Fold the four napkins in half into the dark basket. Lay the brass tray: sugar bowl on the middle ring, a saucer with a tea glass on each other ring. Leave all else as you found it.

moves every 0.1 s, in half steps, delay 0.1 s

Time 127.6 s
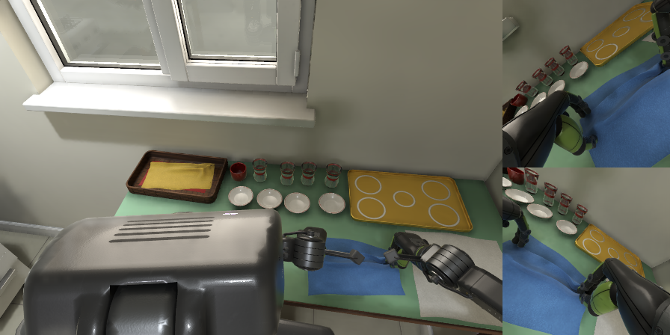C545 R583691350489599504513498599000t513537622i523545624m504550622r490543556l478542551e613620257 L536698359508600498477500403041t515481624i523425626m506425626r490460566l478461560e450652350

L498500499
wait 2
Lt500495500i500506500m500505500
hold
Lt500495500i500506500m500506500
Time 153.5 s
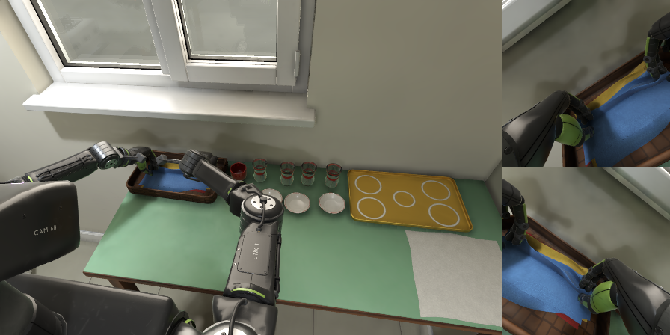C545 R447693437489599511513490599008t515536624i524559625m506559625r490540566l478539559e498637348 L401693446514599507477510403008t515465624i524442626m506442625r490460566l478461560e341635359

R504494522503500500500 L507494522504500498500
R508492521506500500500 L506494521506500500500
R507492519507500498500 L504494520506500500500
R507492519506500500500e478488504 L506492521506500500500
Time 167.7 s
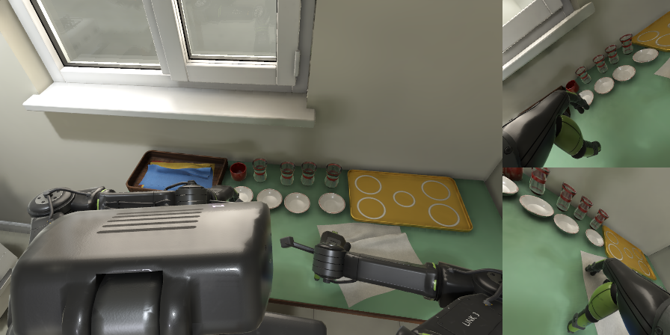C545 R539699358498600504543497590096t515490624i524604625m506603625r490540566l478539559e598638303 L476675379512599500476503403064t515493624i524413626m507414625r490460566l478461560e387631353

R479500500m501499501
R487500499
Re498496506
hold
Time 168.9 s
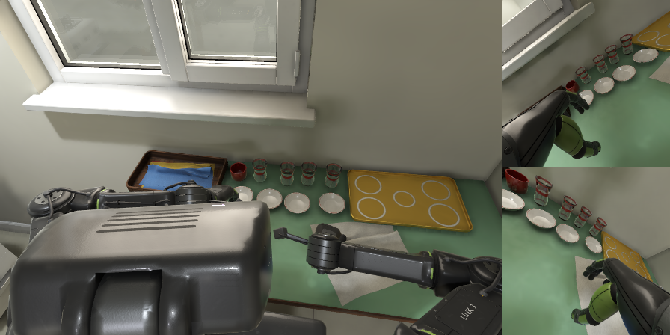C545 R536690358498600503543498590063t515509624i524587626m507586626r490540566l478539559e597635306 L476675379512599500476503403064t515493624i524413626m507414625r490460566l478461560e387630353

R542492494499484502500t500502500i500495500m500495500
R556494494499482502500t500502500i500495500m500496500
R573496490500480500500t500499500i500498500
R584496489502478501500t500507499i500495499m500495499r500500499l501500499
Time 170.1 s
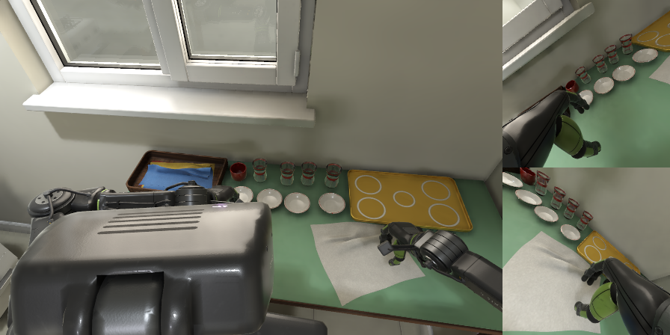C545 R583687354496600502502498600041t515519624i524575625m507575625r490540566l479539560e612617261 L476675379512599500476503403064t515493624i524413626m507414625r490460566l478461560e387631353

R537522500500488500500
R528518501501490498500
R516508500
hold
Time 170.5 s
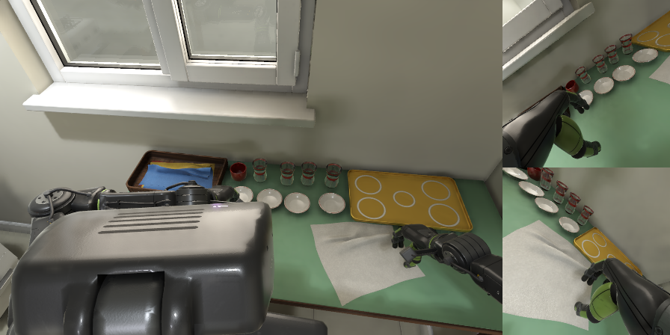C545 R592691355496600502493498600041t515519624i524575625m506575625r490540566l479539560e612618261 L476675379512599500476503403064t515493624i524413626m507414625r490460566l478461560e387631353

R497498497
hold
hold
hold
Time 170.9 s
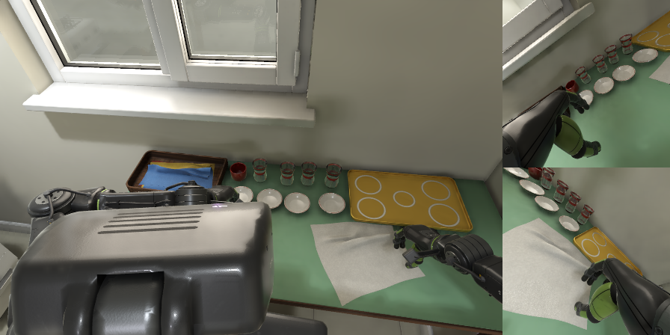C545 R593691355496600502492498600041t515519624i524575625m507575625r490540566l479539560e612618260 L476675379512599500476503403064t515493624i524413626m507414625r490460566l478461560e387631353

R498504499
R498510499
R498514499
R498516499
R497520497
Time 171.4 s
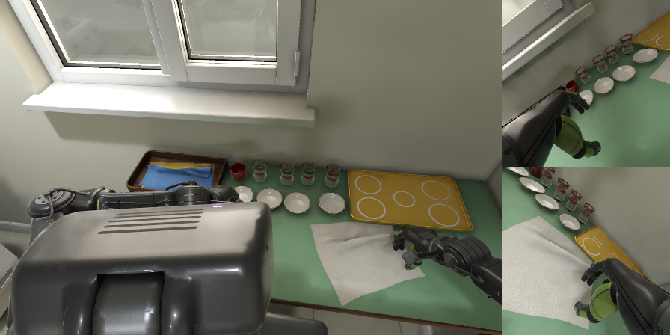C545 R593694355496600502492498600041t515519624i524575625m506575625r490540566l479539560e612618261 L476675379512599500476503403064t515493624i524413626m507414625r490460566l478461560e387631353

R497520497
R498516499
R497510500
R497504500
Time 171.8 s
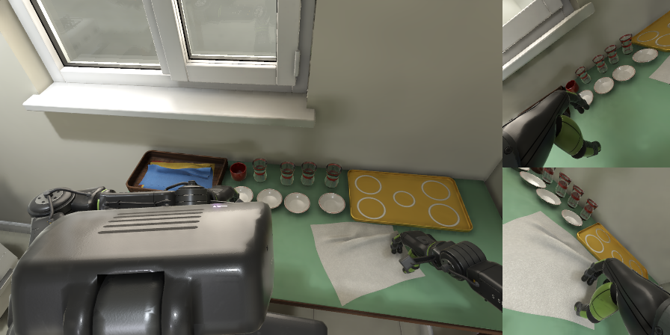C545 R593698355496600502492498600041t515519624i524575625m507575625r490540566l479539560e612619263 L476675379512599500476503403064t515493624i524413626m507414625r490460566l478461560e387631353

hold
hold
R497504492500502500500
R495504488500504500500
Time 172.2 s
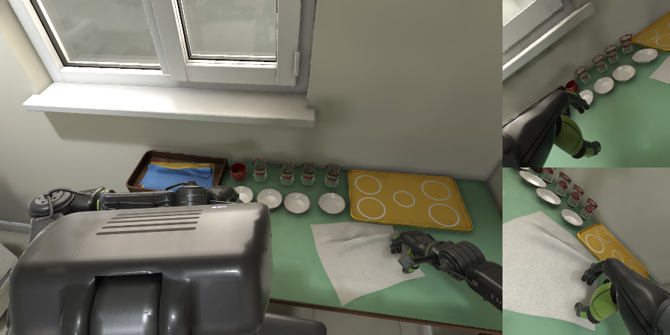C545 R593698355496600502492498600042t515518624i524575625m507575625r490540566l479539560e612619263 L476675379512599500476503403064t515493624i524413626m507414625r490460566l478461560e387631353

R490504481500506500500t501500501
R487504475500510500500
R485504471499512502500t503497501
R482504469499514502500t504494501
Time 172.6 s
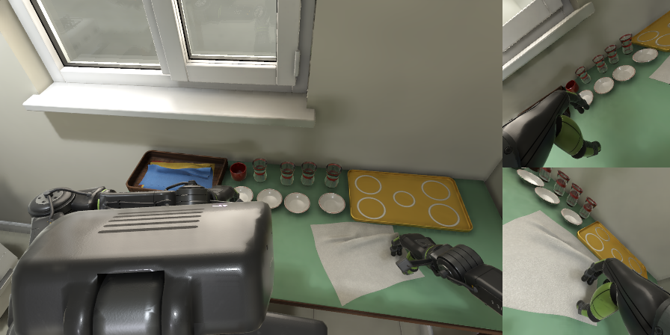C545 R592698352497600502497497600036t512524624i524575625m506576625r490540566l479539560e612619261 L476675379512599500476503403064t515493624i524413626m507414625r490460566l478461560e387631353

R482504466498514499500t504492501
R481504464498514499500t504491501
R481504462499516502500t504491501m500499500
R479504463499518502500t504490501
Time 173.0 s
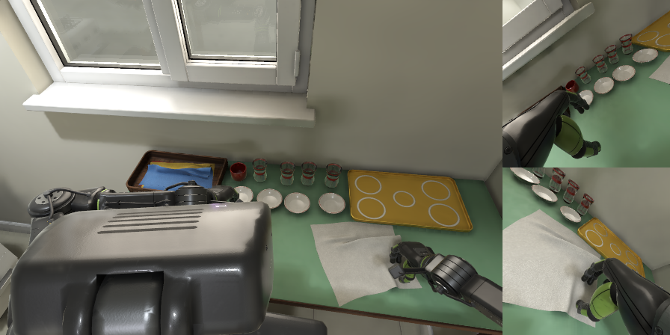C545 R589698347497600502507498600037t514523624i524575625m506576625r490540566l479539560e611617257 L476675379512599500476503403064t515493624i524413626m507414625r490460566l478461560e387631353

R477504466500518500500
R474504469500516500500t502491501m500498500
R471504472499516502500
R471504475499516502500t502491501m500500501
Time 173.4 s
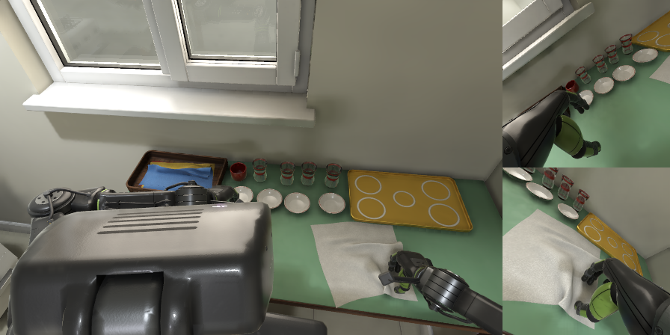C545 R584698341497600503519497598039t516520624i524575625m506575625r490540566l479539560e611616254 L476675379512599500476503403064t515493624i524413626m507414625r490460566l478461560e387631353

R473504479500514500500t502491501m500501500
R475504480500510500500t502491501
R478504483499508502500
R483504485499508502500t503492501
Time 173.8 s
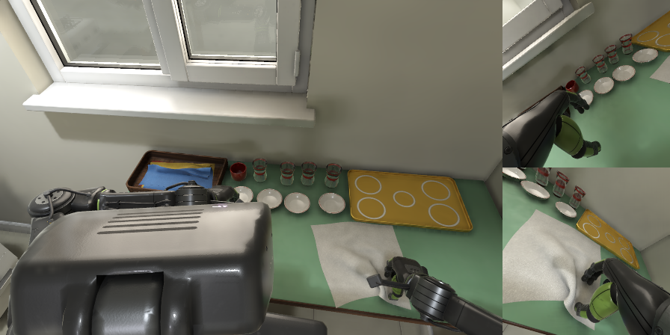C545 R580698337497600504529497596042t514518624i524575625m506575625r490540566l479539560e611617254 L476675379512599500476503403064t515493624i524413626m507414625r490460566l478461560e387631353

R489504491500504500500
hold
Rt504493501
hold
R494504495t504487500i500507500m500506500 L500498497
R494496495t504480499i500512500m500511500 L510498495
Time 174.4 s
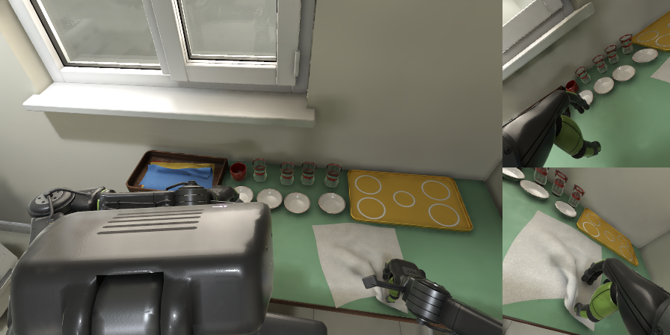C545 R578698336497600503531498595042t514518625i524575625m506575625r490540566l479539560e611617255 L476675379512599500476503403064t515493624i524413626m507414625r490460566l478461560e387631353

R494486495t504478498 L524500491
R498474499t501488498 L533500487
R502468501t498503500 L539500483e542502519
R502466501t497509501 L544502483e549502519
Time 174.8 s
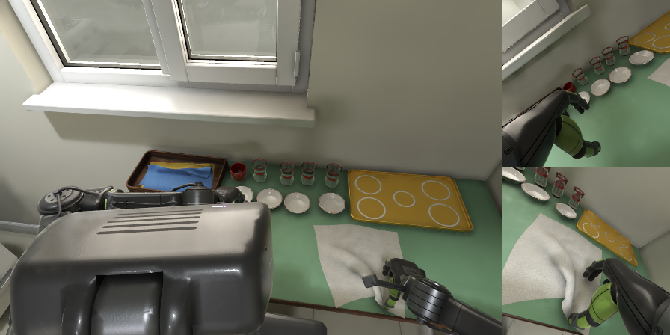C545 R578696335497600503532498595073t518498623i524586625m506586625r490540566l479539560e611616253 L481675378512599500476503403064t515493624i524413626m507414625r490460566l478461560e392632355

R502466501 L550502483e555508519
R503470503500498500500 L554504481500498500500e562512517
R505472504502496501500t499502500 L557506478500494500500e571510517
R508472509502492504500 L561508476500492500500
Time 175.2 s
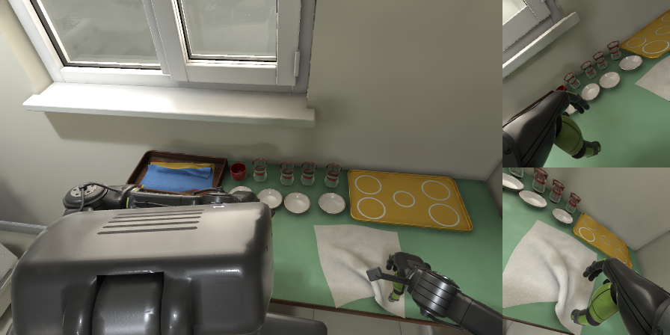C545 R579689336497600503531498595065t516506624i524587625m506586625r490540566l479539560e611614251 L492676374512599500477502403064t515493624i524413626m507414625r490460566l478461560e404633359

R511474512502490504500 L561510476500490500500
R514478518502490504500 L564514476501490498500
R516480522502490504500 L565516475501490498500
R519480524502488504500 L564516476500488500500
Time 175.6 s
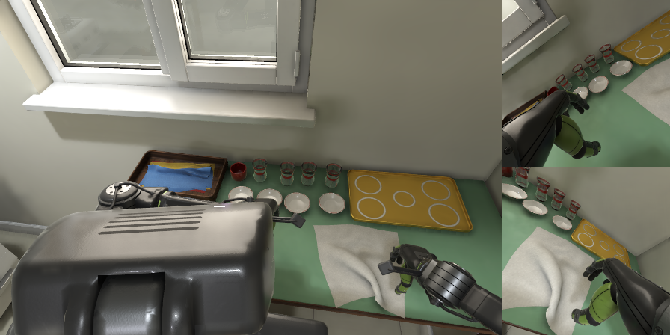C545 R581684339494600504525498597064t515507624i524587625m506586625r490540566l479539560e610612248 L506679369512599500484502401064t515493624i524413626m507414625r490460566l478461560e421637361

R520480523503488505500 L564518476500488500500e583512490
R518484521503490505500 L564518476501490498500e581508486
R517486520502490504500 L561518476501490498500
R514490518 L558518476500490500500
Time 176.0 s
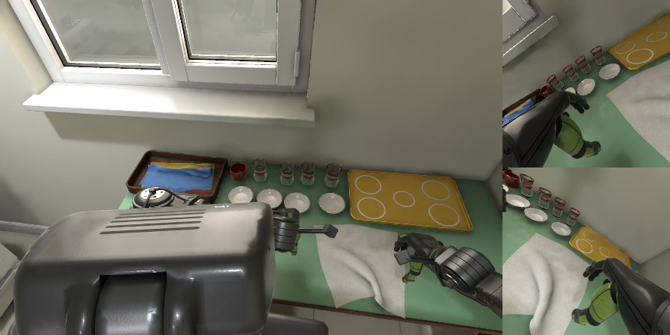C545 R586681344490599505516497599064t515507624i524587625m506586625r490540566l479539560e610612249 L521683364512599502492503400064t515493624i524413626m507414625r490460566l478461560e438640359

R512492513502496501500 L555518479500492500500
R511492512 L553516480500492500500
R512492511500500500500 L548516481501492498500
R509494508 L544514483501494498500
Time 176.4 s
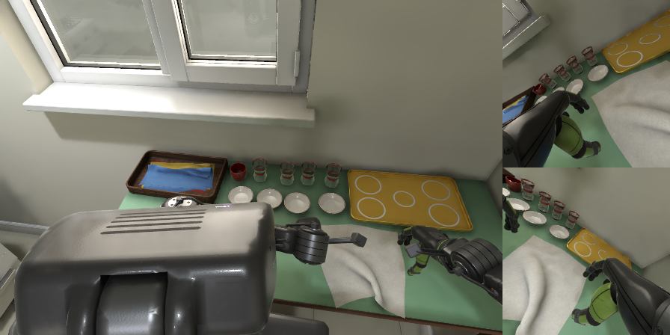C545 R589679348488599505513497599064t515507624i524587625m506586625r490540566l479539560e611613250 L534688360512599502499502400064t515493624i524413626m507414625r490460566l478461560e453643353

R506496508 L537514485500496500500e544500477
R505496507 L530512487500496500500e540498479
R506496505 L525508490501496498500
L512504492
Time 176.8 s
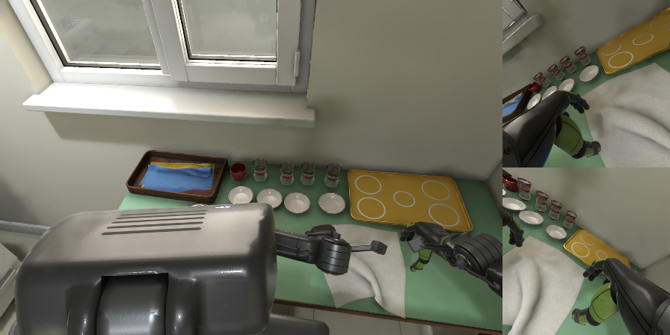C545 R591679350488599504513497599064t515507624i524587625m506586625r490540566l479539560e611614252 L543691357511599503503503400064t515493624i524413626m507414625r490460566l478461560e463644348

L503500497
L497498500
hold
hold
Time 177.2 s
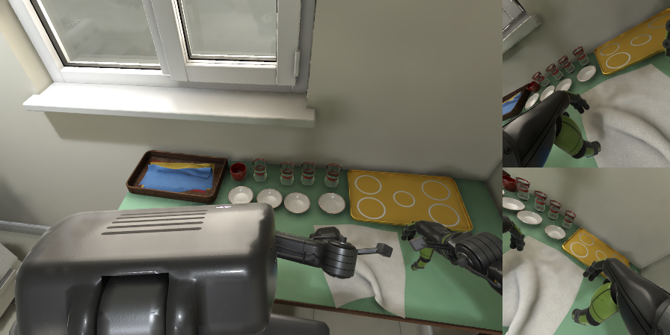C545 R592679350488599504513497599064t515507624i524587625m506586625r490540566l479539560e611614252 L545692356512599503504503400064t515493624i524413626m507414625r490460566l478461560e464644346

hold
hold
R497498497
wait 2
R498498499
hold
L498500499
L498506499
L500512497
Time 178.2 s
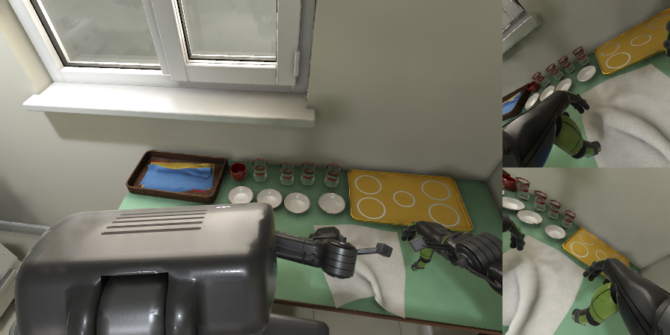C545 R592679350488599504513497599064t515507624i524587625m506586625r490540566l479539560e611614252 L545692356512599503504503400064t515493624i524413626m507414625r490460566l478461560e464644346

L500516497
L500518497
L500518500
L500518500e503518487
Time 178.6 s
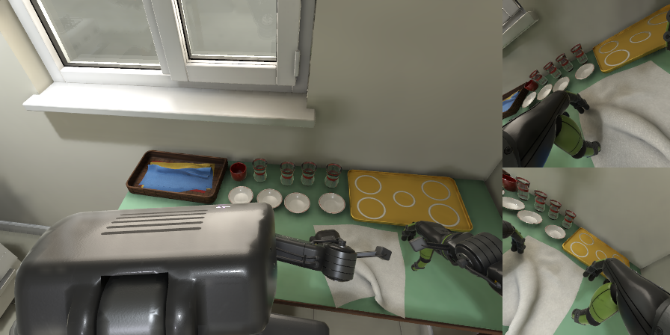C545 R592679350488599504513497599064t515507624i524587625m506586625r490540566l479539560e611614252 L545696356512599503504503400064t515493624i524413626m507414625r490460566l478461560e465646345

L500514497e502522486
L500508497e502516489
hold
hold
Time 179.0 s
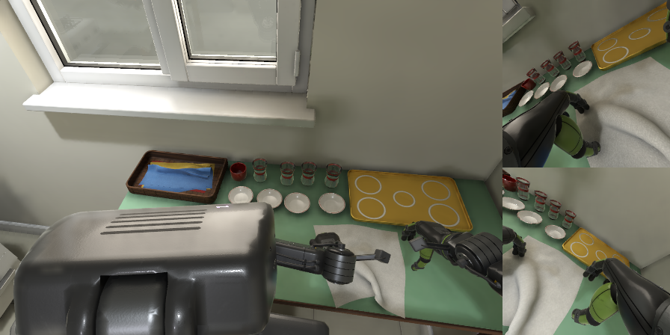C545 R592679350488599504513497599064t515507624i524587625m506586625r490540566l479539560e611614252 L546699356512599503504503400064t514493624i524413626m507414625r490460566l478461560e465649343

Lt501500500
hold
L496504499500502500500
L491504498500506500500
L487502499500508500500t501500500
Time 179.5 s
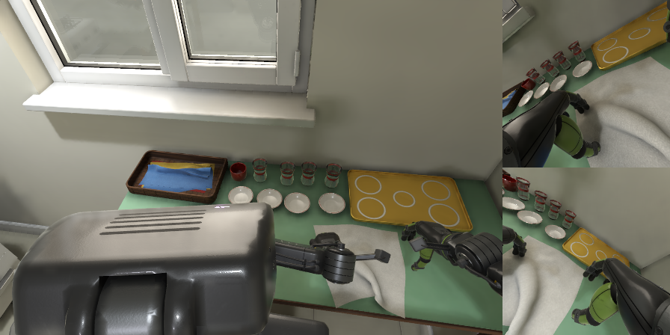C545 R592679350488599504513497599064t515507624i524587625m506586625r490540566l479539560e611614252 L546699356512599503503503400064t515493624i524413626m506414625r490460566l478461560e464650343

L483502501500510500500
L479502503500514500500t498500500m499500500
L478502504500516500500
L478502504500516500500t497500500
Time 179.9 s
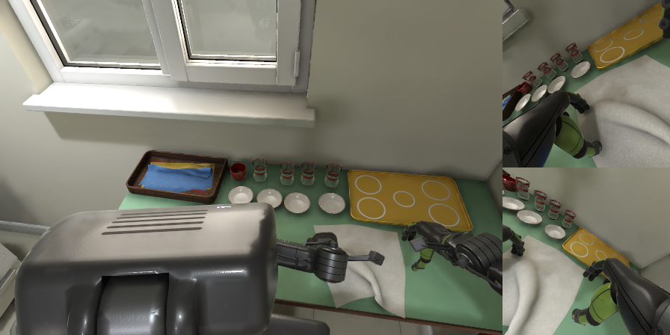C545 R592679350488599504513497599064t515507624i524587625m506586625r490540566l479539560e611614252 L543699356513599502495503400064t518493624i524413626m507414625r490460566l478461560e460650346

L476502503502516501500t496500500
L476502503500516503500t495500500e471510509
L479502503499516502500e470516503
L482502503500514500500t494499500e473512503
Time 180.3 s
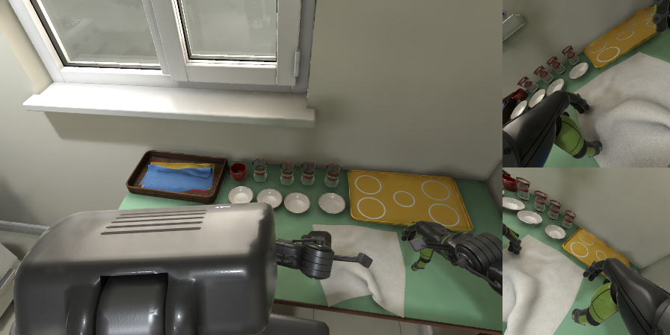C545 R592679350488599504513497599064t515507624i524587625m506586625r490540566l479539560e611614252 L540699357513599501483503401065t518493624i524413626m506414625r490460566l478461560e453651349

L483502501502512501500
L486502501
hold
L494504500500502500500t495500500
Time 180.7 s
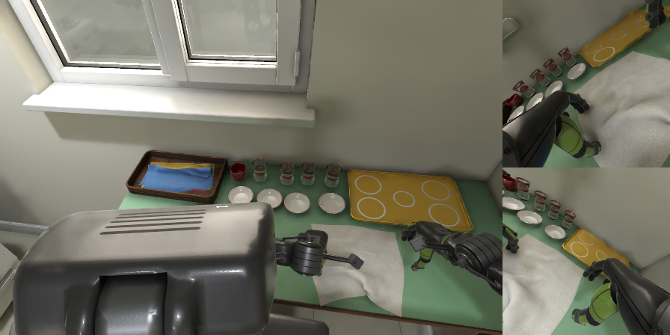C545 R592679350488599504513497599064t515507624i524587625m506586625r490540566l479539560e611614252 L537699357512599499475502403064t516493625i524413626m506413625r490460566l478461560e449652350

hold
hold
R494502498 L494500500m501499501
R491506498 L494496500
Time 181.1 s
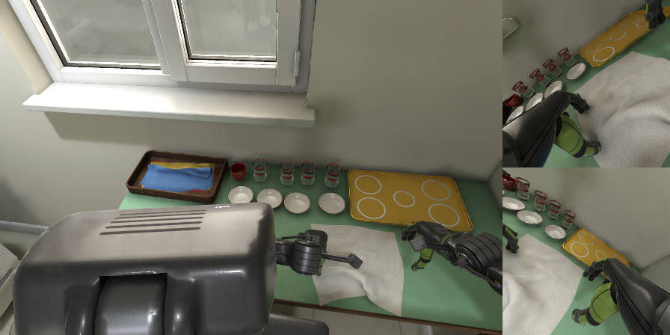C545 R592679350488599504513497599064t515507624i524587625m506586625r490540566l479539560e611614252 L537699357513599499475502403064t516493625i524413626m506414625r490460566l478461560e449652350

R488510495 L494492500503498500500
R487514494 L497488500t500500499m500501500
R487516494 L500486497t503496500i500502500m500504499r500500499l500500499
R487518494 L500486497500500500500t504492500i500504500m500505499r500500497l501500497
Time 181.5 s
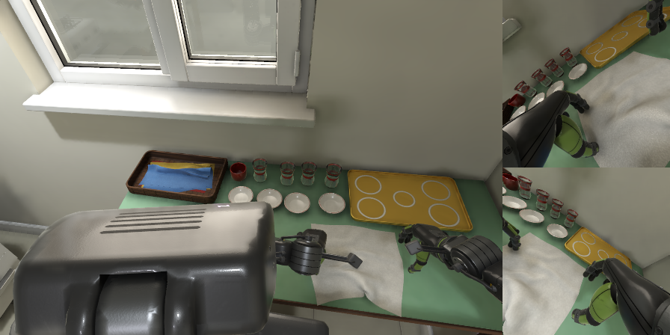C545 R590682349488599504513497599064t515507624i524587625m506586625r490540566l479539560e611614252 L537698358512599500476503403064t511493624i524413626m507413626r490460566l478461560e448652350

R487520494 L498488496t503501501i500500499m500499500r500499500l501500500
R486522495 L498490496500498500500t501504500i500498500r500500501l500500501
R487522494 L500494494
R487524494 L500498494i500499500
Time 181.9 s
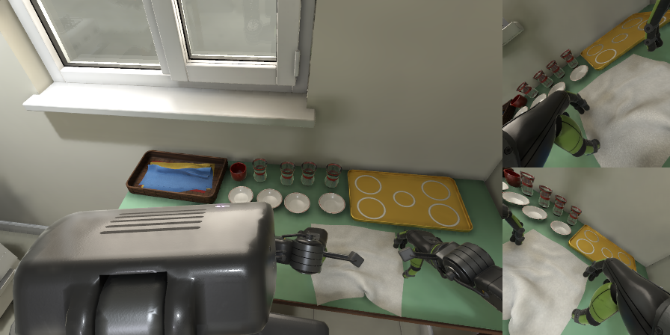C545 R588687348488599504513497599064t515507624i524587625m506586625r490540566l479539560e611615253 L537696357512599500476503403061t515491625i524415625m507414625r490460566l479461559e449651350

R490524494 L501498493
R491524495 L501498490
R494522495 L501500493
R495522496 L498502496
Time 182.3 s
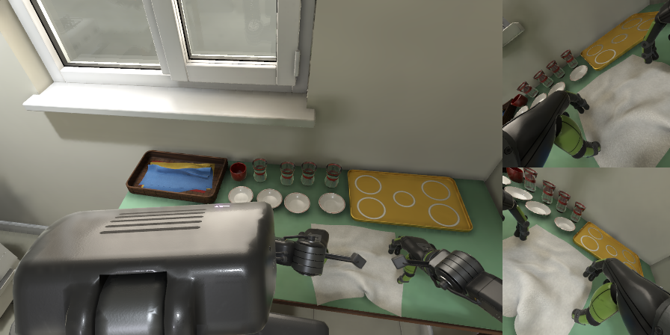C545 R586692348488599504513497599064t515507624i524587625m506586625r490540566l479539560e611616255 L537696356512599500476503403065t515493624i524414625m507414625r490460566l478461559e450651350

R497520497 L498506499
R498516499 L498512499
R498514499 L498514499
R497510497 L497512497
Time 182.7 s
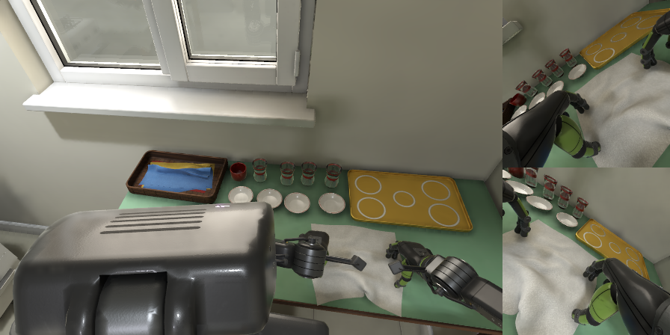C545 R586697347488599504513497599064t515507624i524587625m506586625r490540566l479539560e611617257 L538698355512599500476503403065t515493624i524414625m507414625r490460566l478461559e450652349

R496504499
hold
R498502499t501500500
hold
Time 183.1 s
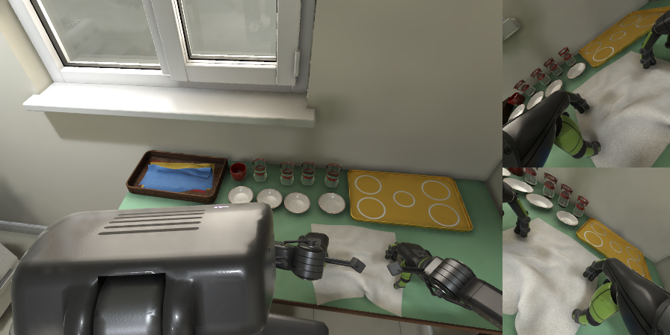C545 R586698347488599505513497599064t514507624i524587625m506586625r490540566l479539560e611618257 L538699355512599500476503403064t515493624i524414625m507414625r490460566l478461559e450653349

hold
Rt501507500i500494500m500494500 Lt500494500i500506500m500506500
Rt500513500i500488500m500488500 Lt500488500i500512500m500512500
Ri500488500 Li500512500m500512500
Rt500512500i500489500m500488500 Lt500488500i500511500m500512500
Rt500498500i500495500m500495500 Lt500490500i500505500m500506500
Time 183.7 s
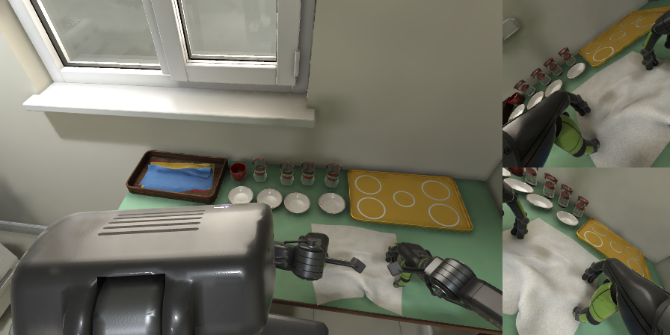C545 R586698347488599505513497599050t515512624i524576625m506578625r490540566l479539560e611618257 L538699355512599500476503403049t515487625i524424625m507422626r490460566l478461559e450653349

Ri500496500m500495500 Lt500499500i500501500m499501500
Rt501505499m500497499r500500499 Lt501489498i499506499m499508498r500500499l501500499
Rt501519497i499492498m499492497r500500497l500500498 Lt502477494i499512497m499514495r500500497l501500497
Rt502532494i498487497m499487496l501500497 Lt502472492i499515496m500516495
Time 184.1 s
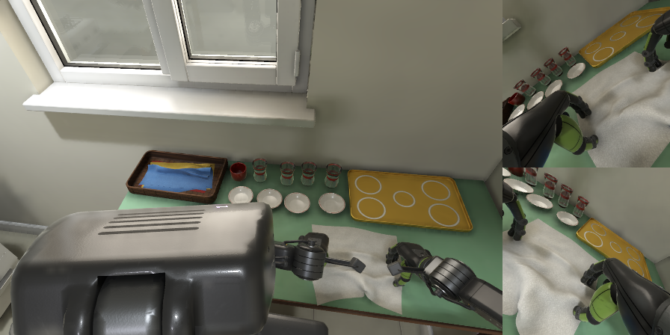C545 R586698348488599505513497599044t515512624i524570625m507573625r490540566l479539560e611618257 L538699355512599500476503403038t515481625i523429625m506427625r490460566l479461559e450653349

Rt503534492i498486496m499486496r500500497 Lt501482495i499510498m500510497r500500497l501500497
Rt502521494i499488497m500489498r500500497l501501497 Lt498514505i501490503m500491504r500500502l500500502
Rt500504499i500494499m500495500r500500497 Lt498520506r500500502
Rt499496502i501498501m500499501r500500497l500500498 L498498499t499518504i501489502
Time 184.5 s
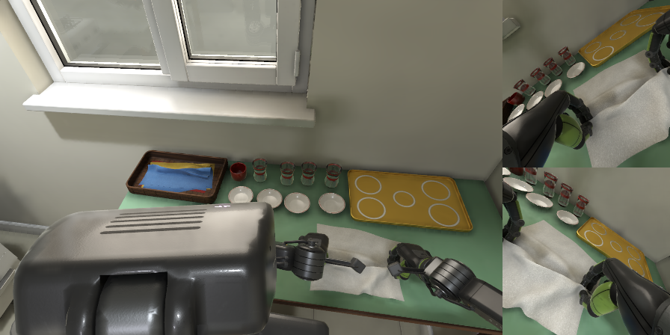C545 R586699347488599504513497599002t517541619i522557622m506559621r490540563l479539557e611618257 L538700355512599500476503403005t516460620i523441623m506440622r490460563l479461557e450653349

Rt499495503i501500502m500499502r500500497l500500498 Lt499510501m500493501r500500501
R498498499t499494503l500500498 L498498499t500508501m501494501l500500501
Rt500498502i500499501m500498501r500501497l500501498
Rt500501500i500497500m500498500l500501498 Lt500506501
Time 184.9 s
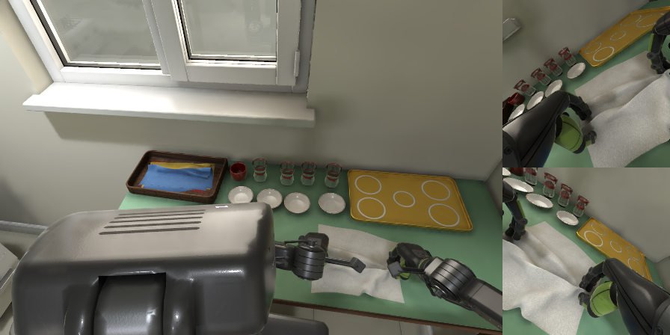C545 R586699347488599505513497599006t516536622i523556624m506558623r490540559l479540554e611618257 L538699355512599500477503403030t515475624i524430625m506430625r490460565l479461559e450653349

Rt500503500m500497500 Lm500498501
Ri500497500r499501499l500501499 Lm500499501
Rl500501499 Lt499503501
Rt500501500m500498500r500502500l500501500 Lm500500501
Rt499500500r500501501l501500501 Lt499501500
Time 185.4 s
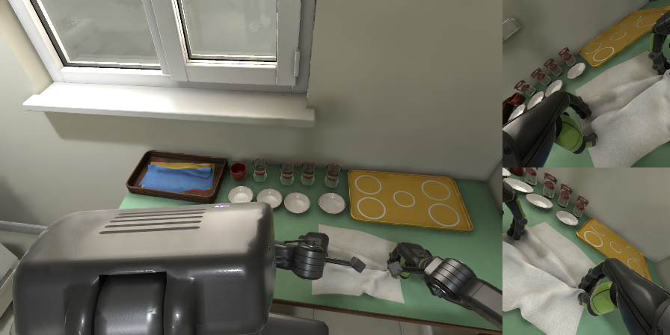C545 R586698347488599505513497599004t516536623i523553625m506556624r490542557l478542551e611618257 L538699355512599500476503403034t515478625i524430625m507428626r490460566l479461560e450653349

Rt500505499i499496499m500496499r500500502l501499502 L498498499
Rt501513495i498493497m500492497 L498494499m499501500
R497500497t502521492i498489496m499488495 L500488500t500499500
Rr500501499l500500499 L500484500t501497500m500501499
Rt502520492i498489496r500501498l500501498 L499482502
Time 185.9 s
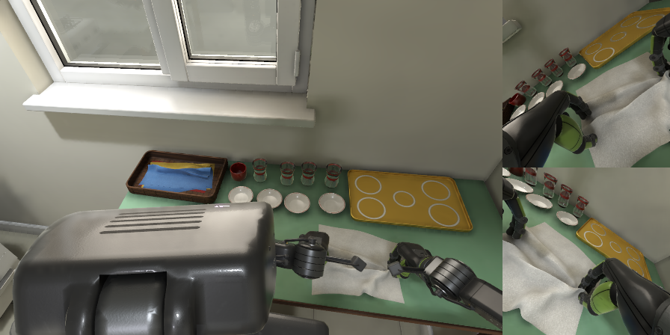C545 R586698348488599505513497599001t516537623i524551624m505554624r490542559l479541553e611618257 L538698356512599500476503403034t514479625i524430625m506429626r490460566l479461560e450652349

Rt502521491m500489495 L499484502i500501500
Ri496489495r500501498 L499488502
Rt501521491
hold
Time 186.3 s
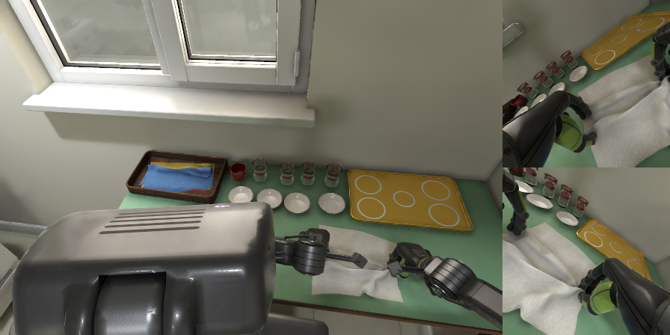C545 R586698348488599505513497599000t516538623i523551625m505552624r490543556l478542551e611618257 L538695356512599500476503403032t515477625i524430625m506430625r490460566l479461560e450651350

Ri498488495m501490495
hold
Rt502522491
Ri497488495 Lt500507500i500493500m500493500
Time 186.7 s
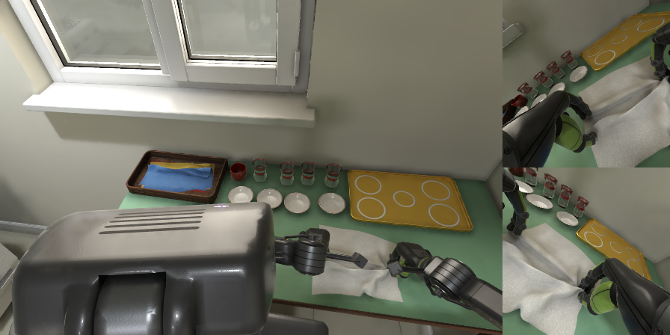C545 R586698348488599505513497599000t517538623i524551625m508551624r490543556l478542551e611618257 L538695356512599500476503403031t515477625i524431625m506430625r490460566l479461560e451651350

L500498500t500512500i500487500m500488500
L502498504499500502500
Rt501523491i496488495m497490495 L502498507
L503498508500500503500
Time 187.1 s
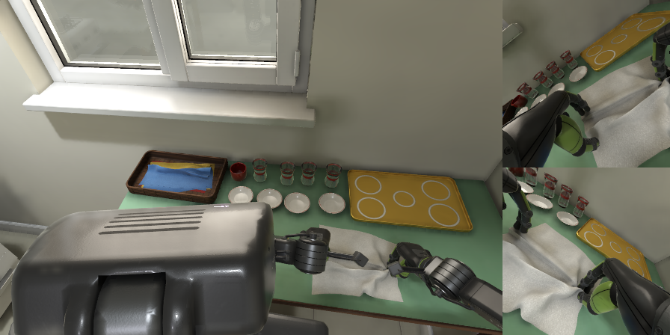C545 R585698347488599505513497599000t517538623i525551625m509551624r490543556l478542551e611618257 L538695357512599499476502403054t515487625i524419625m506419625r490460566l479461560e451651350

L503498508500500503500
Rt501523490i495487494m497489495 L503496508
L503498508499500502500
Ri496486494 L503498505500500503500
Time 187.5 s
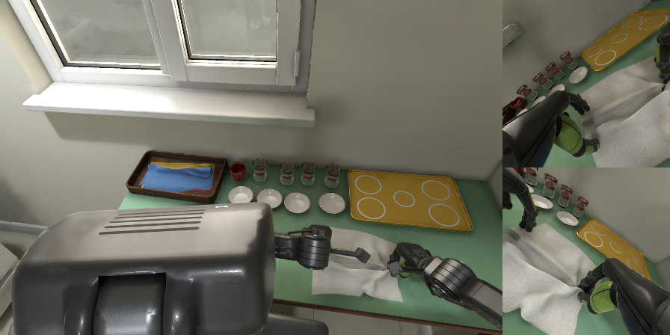C545 R585698347488599505513497599000t516538624i523551625m507551624r490543556l478542551e611618257 L539695359510600499476502403056t515488625i524418625m506418625r490460566l479461560e452650350

hold
L497498500
Rt501524490
Rm499489495
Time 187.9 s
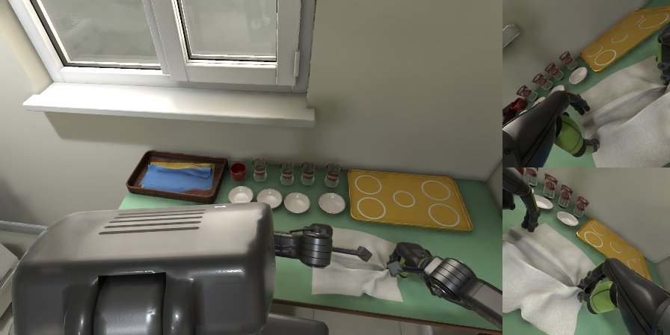C545 R585698347488599505513497599000t517538624i525550625m506550624r490543556l478542551e611618257 L540695359509600499476501403056t515488625i524418625m506418625r490460566l479461560e453650350

hold
L498504499
Rt500525490 L498510499
L500512500
